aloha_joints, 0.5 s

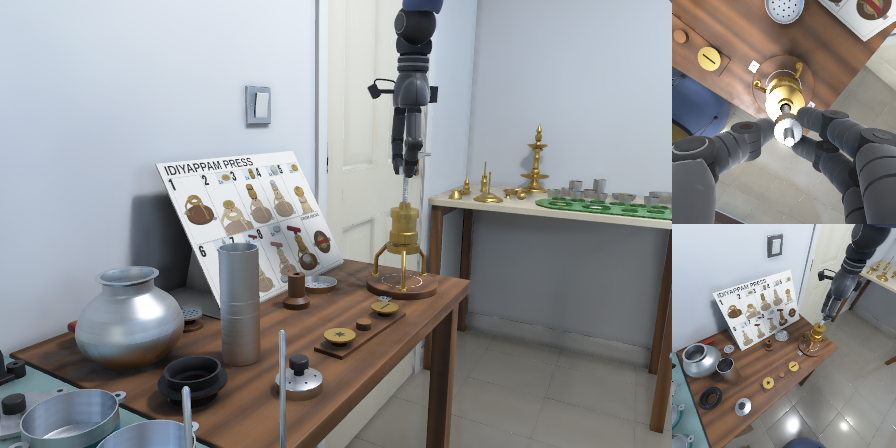R joints 143 46 -136 120 -70 26 -153, 652 -338 258, 2 -1 -100, 60 -80 2, 16, tips 0 -19 176, 15 21 178, -15 18 178. Torso joints 625. Base. Camera 183 575 355, 56 -80 -21, -82 -58 1
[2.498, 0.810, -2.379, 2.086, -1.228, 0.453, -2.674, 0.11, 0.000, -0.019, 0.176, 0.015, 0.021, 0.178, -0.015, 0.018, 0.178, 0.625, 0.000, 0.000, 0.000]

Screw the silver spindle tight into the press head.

[2.433, 0.817, -2.302, 2.060, -1.301, 0.454, -1.769, 0.01, 0.000, -0.006, 0.171, 0.015, 0.010, 0.174, -0.015, 0.008, 0.174, 0.624, 0.000, 0.000, 0.000]
